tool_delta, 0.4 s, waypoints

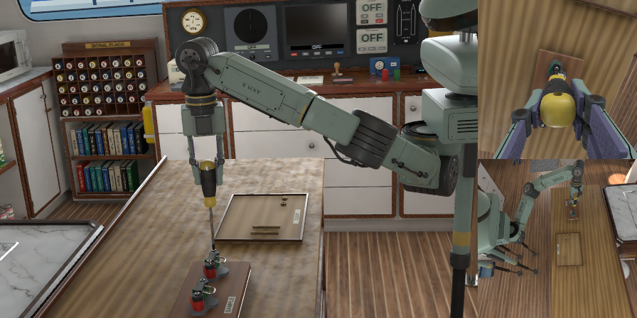R -95 439 1235, 0 100 0, 100 0 9, 31. Base. Camera 685, -2 31 95, 100 7 0

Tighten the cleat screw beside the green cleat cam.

R498498504499500608469 B500500500
